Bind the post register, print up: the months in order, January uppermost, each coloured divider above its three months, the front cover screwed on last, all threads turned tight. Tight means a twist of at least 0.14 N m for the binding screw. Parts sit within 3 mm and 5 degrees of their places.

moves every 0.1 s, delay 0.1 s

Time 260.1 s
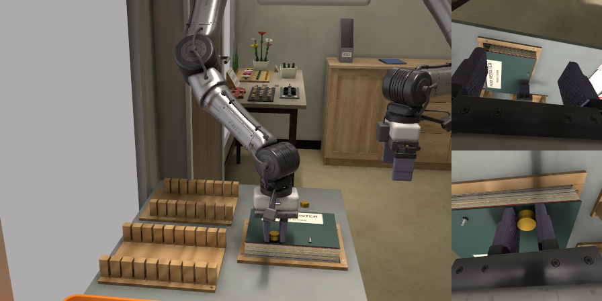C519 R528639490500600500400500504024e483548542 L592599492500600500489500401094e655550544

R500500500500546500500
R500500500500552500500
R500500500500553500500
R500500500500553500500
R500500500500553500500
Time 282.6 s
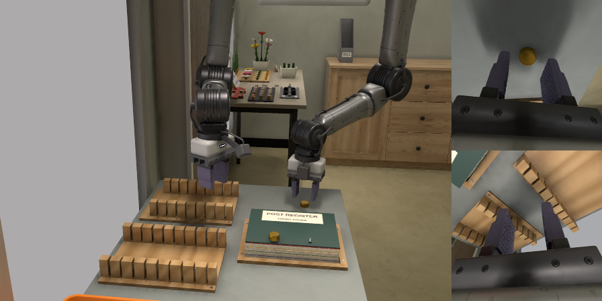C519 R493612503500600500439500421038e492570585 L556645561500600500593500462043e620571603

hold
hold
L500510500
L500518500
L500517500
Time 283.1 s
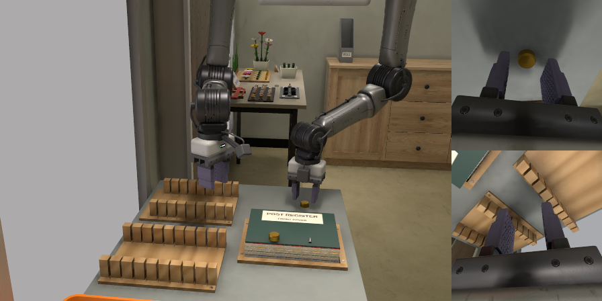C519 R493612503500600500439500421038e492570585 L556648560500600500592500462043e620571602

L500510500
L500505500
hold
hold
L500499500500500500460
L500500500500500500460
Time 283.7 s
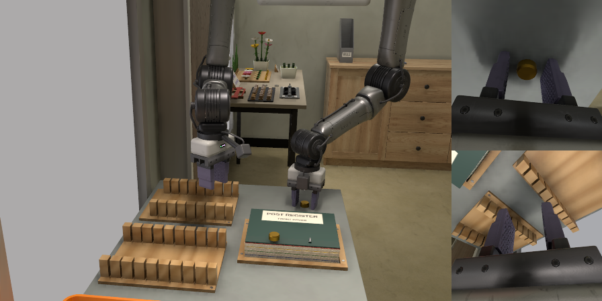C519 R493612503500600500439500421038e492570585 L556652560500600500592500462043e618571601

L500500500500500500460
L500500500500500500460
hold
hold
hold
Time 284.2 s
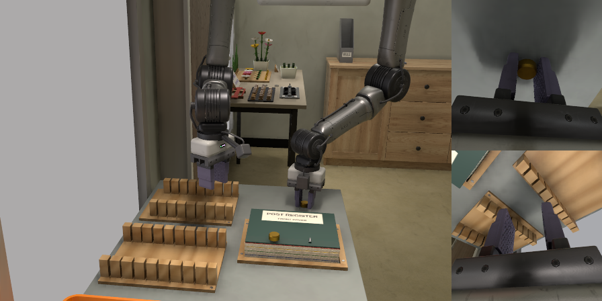C519 R493612503500600500439500421038e492570585 L556652560500600500592500462024e618571601

hold
L500489500500493500500
L500477500500486500500
L499467497500483500500
L499463491500483500500
L497465476500483500500
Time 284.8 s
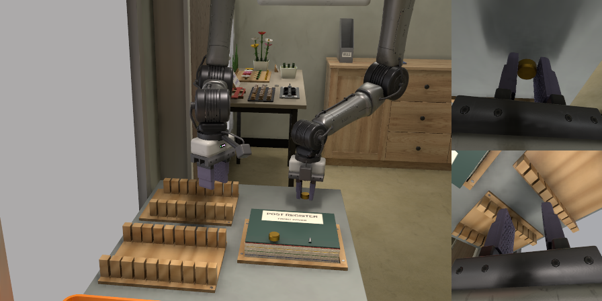C519 R493612503501600500439500421038e492570585 L556643560500600500598500478024e618571606

L496472462500483499500e485502485
L494482452500483500500
L494491449500483500500
L494496449500483500500
L494497449500483500500
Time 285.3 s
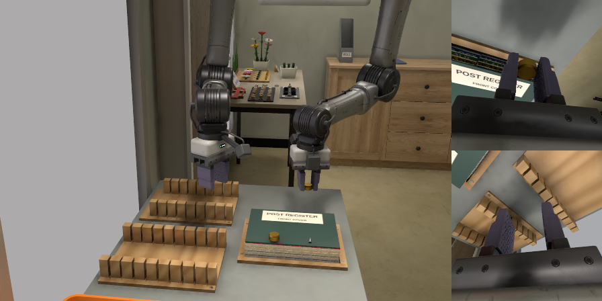C519 R493612503500600500439500421038e492570585 L554631540500600500599500510024e610571598

L494497448500483500500
L494497448499483500500
L493497448499483500500e481491457
L494498450500483500500e491489450
L495498452500483500500e498487447
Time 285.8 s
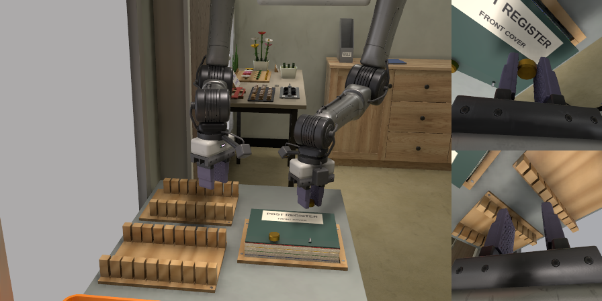C519 R493612503500600500439500421038e492570585 L550629512500600500591500542024e597568577

L496498455500483500500e498485451
L496500463500483500500e494485460
L496502472500483500500e491486472
L498505485499484500500e491491485
L499506494499485500500e496495493
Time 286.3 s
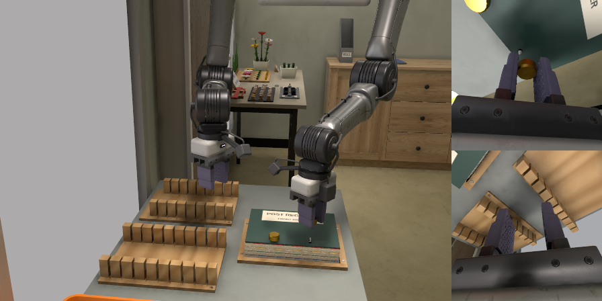C519 R493612503500600500439500421038e492570585 L548629489500600500573500569024e594560553

L500505500500490500500
hold
hold
hold
hold
hold
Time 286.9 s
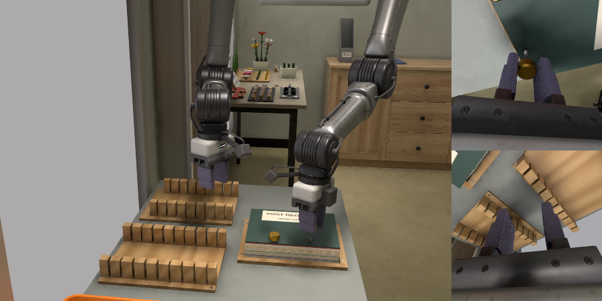C519 R493612503500600500439500421038e492570585 L548631488500600500562500579024e592559551

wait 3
L499509500
L498517499
L499516499
L500510500
L500505500
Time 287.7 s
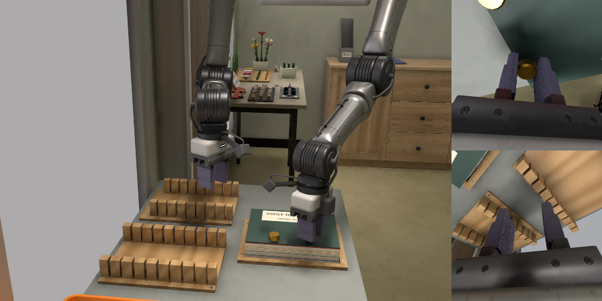C519 R493612503500600500439500421038e492570585 L548637488500600500562500579024e590557549

hold
hold
hold
L500502500
L500503500500504500500
L500502499500522500500
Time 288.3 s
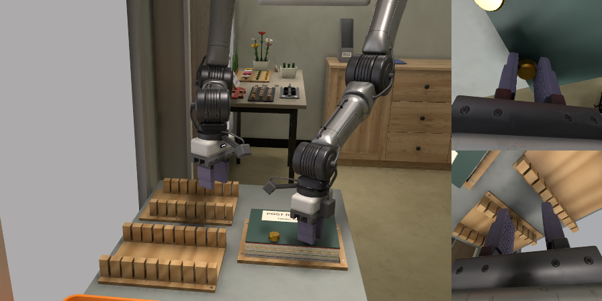C519 R493612503500600500439500421038e492570585 L548638488500600500562500579024e590556548

L500501500500542500500
L500501500500551500500
L500501500500553500500
L500501499500554500500
L499501499500554500500
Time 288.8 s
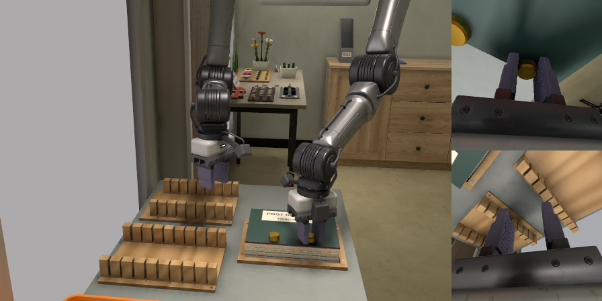C519 R493612503501600500439500421038e492570585 L548639488500600500598500519023e592556546

L499501499500554500500
L499501500500554500500
L499501500500553500500
L499501500500553500500e507496490
L499501500500554501500
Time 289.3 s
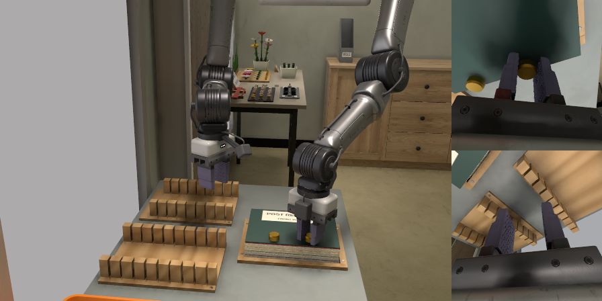C519 R493612503501600500439500421038e492570585 L548639488500600500569500427023e595555542

L499501500500554501500
L499501500500554500500
L499501500500554500500
L499501500500553500500
L499501500500553500500
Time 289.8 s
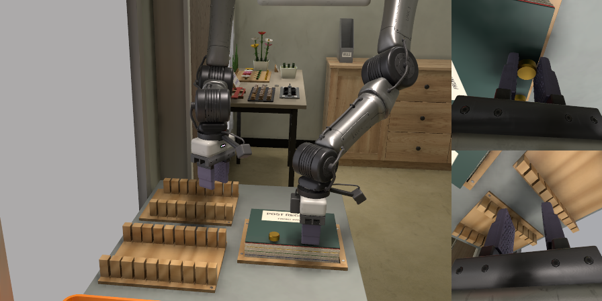C519 R493612503501600500439500421038e492570585 L548639488500600501476501403023e598553538

L499501500500554500500
L499501500500554500500
L499501500500554500500
L499501500500554501500
L499501500500554501500
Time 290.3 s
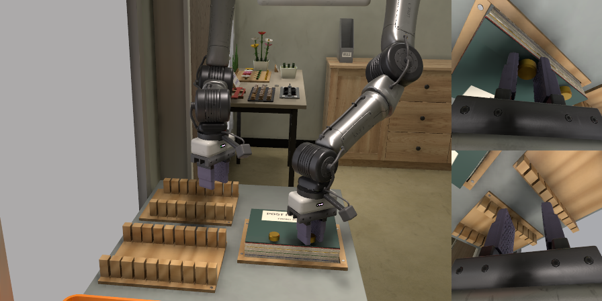C519 R493612503501600500439500421038e492570585 L548639488501600500405501467023e599551535

L499501500500550500500
L499501500499531500500
hold
L500501500500502500500
hold
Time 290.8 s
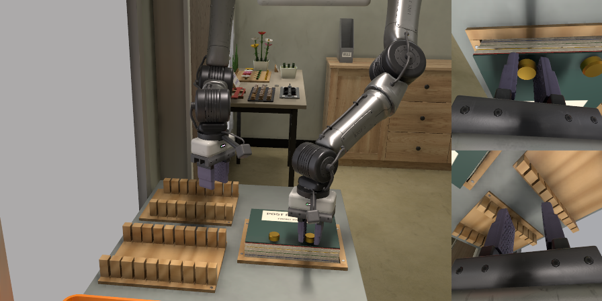C519 R493612503501600500439500421038e492570585 L548639488500600500406500534023e600549533

hold
L500500500
hold
hold
hold
L500500500500500500510
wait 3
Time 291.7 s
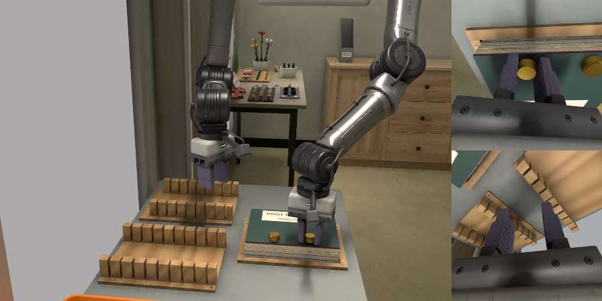C519 R493612503500600500439500421038e492570585 L548639488500600500406500534029e600549533

L500500500500499500500
L500500500500483500500
L500501500500462500500
L500501501500451500500
L500501501500449500500
